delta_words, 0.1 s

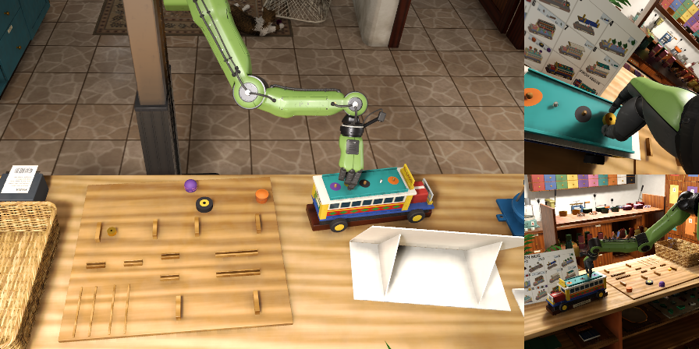R 293 1006 969, -1 100 5, -6 5 -100, 16, tips 16 26 124, 15 69 126, 7 45 69, -10 42 62. Base. Camera 1172, 3 72 70, 100 -4 0

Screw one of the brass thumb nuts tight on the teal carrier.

R right 0 tipaway 0 close 5t485505500i514495500m500500499r500500500 B500500500
